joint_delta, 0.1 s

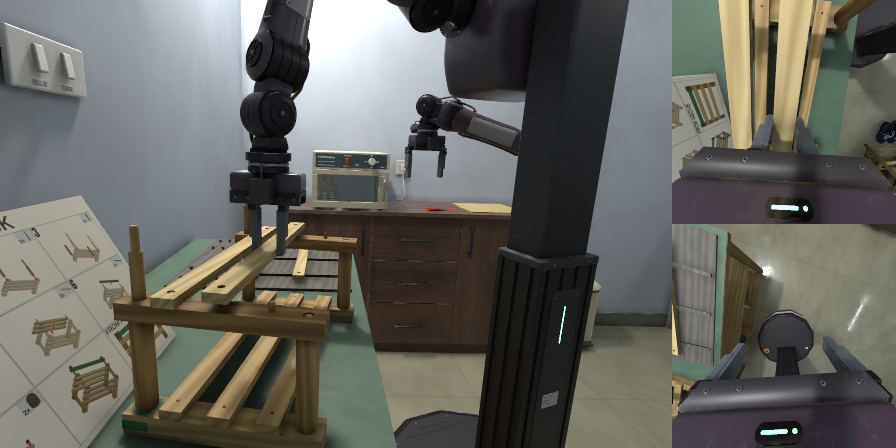R joints 3 0 -36 111 5 -113 32, 375 -13 282, 0 0 -100, 0 -100 0, 110. L joints 41 119 -138 99 3 13 -140, -75 585 200, 0 0 -100, -49 -87 0, 29. Torso joints 925. Base. Camera -670 709 367, 91 -37 -21, -37 -93 3

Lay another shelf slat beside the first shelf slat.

L513481482491509487503471
